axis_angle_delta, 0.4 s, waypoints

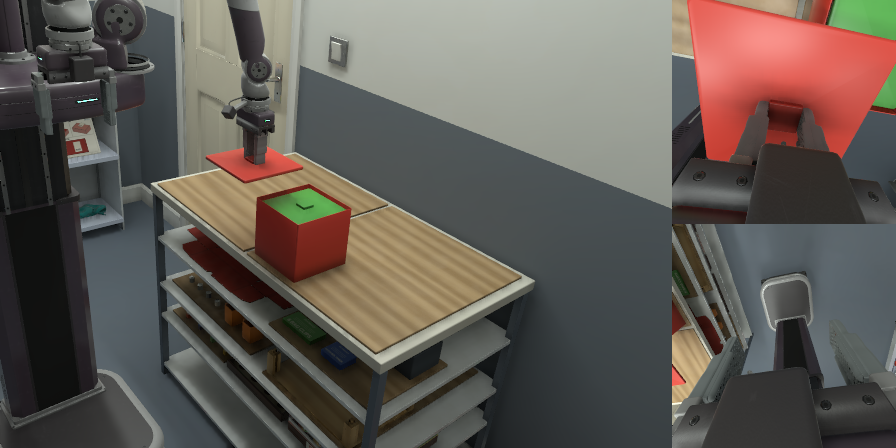R 350 -18 1258, 0 0 -100, 0 -100 0, 94. L 185 458 1046, 0 1 -100, 100 0 0, 33. Base. Camera 1354 -373 1619, -64 62 -46, 66 75 9

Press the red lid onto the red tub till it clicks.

right position: 0.0 0.0 0.0
left position: 1.5 0.9 -0.4; gripper: 0.1
base: 0.0 0.0 0.0
